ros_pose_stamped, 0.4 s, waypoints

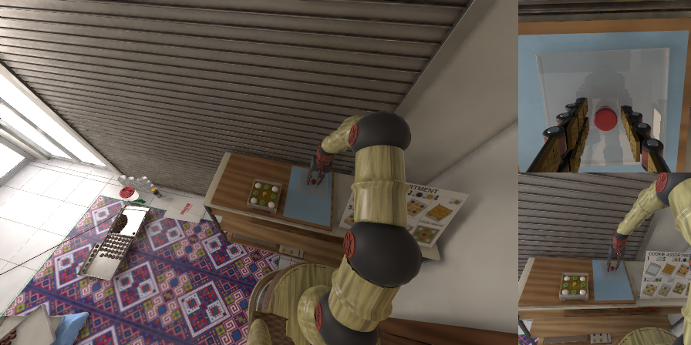R 627 -26 53, 0 0 -100, -7 -100 0, 41. Base. Camera 38 181 945, 56 9 -83, 15 -99 -1
pose: {position: {x: 0.6269, y: -0.0259, z: 0.0528}, orientation: {x: -0.999, y: 0.037, z: 0.002, w: 0.001}}
gripper: {position: 0.0413}
base: {forward: 0.0000, left: 0.0000, turn_left: 0.000}

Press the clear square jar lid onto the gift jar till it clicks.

pose: {position: {x: 0.6268, y: -0.0258, z: 0.0520}, orientation: {x: -0.999, y: 0.037, z: 0.001, w: 0.002}}
gripper: {position: 0.0154}
base: {forward: 0.0001, left: 0.0001, turn_left: 0.000}
